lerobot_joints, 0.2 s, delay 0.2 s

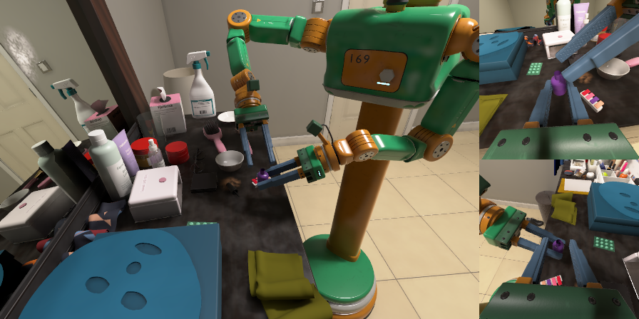R joints 118 67 -149 120 -59 2 -37, 408 -120 116, 51 64 -57, 76 -64 -4, 40. L joints 5 -4 -31 101 -155 44 -26, 418 -108 68, 59 -71 -38, -76 -65 2, 26. Torso joints 834. Camera 775 170 436, -59 -58 -56, -67 74 -6
{"right_j1.pos": 118.1, "right_j2.pos": 67.2, "right_j3.pos": -148.7, "right_j4.pos": 120.3, "right_j5.pos": -58.7, "right_j6.pos": 1.8, "right_j7.pos": -37.1, "right_grip.pos": 50, "left_j1.pos": 5.2, "left_j2.pos": -3.7, "left_j3.pos": -30.7, "left_j4.pos": 101.2, "left_j5.pos": -154.6, "left_j6.pos": 44.2, "left_j7.pos": -25.7, "left_grip.pos": 32, "t1.pos": 833.6}

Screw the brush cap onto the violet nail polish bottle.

{"right_j1.pos": 117.4, "right_j2.pos": 76.5, "right_j3.pos": -135.6, "right_j4.pos": 119.5, "right_j5.pos": -67.3, "right_j6.pos": 21.4, "right_j7.pos": -7.1, "right_grip.pos": 50, "left_j1.pos": 5.3, "left_j2.pos": -3.6, "left_j3.pos": -30.7, "left_j4.pos": 100.7, "left_j5.pos": -154.3, "left_j6.pos": 43.8, "left_j7.pos": -25.9, "left_grip.pos": 1, "t1.pos": 834.6}
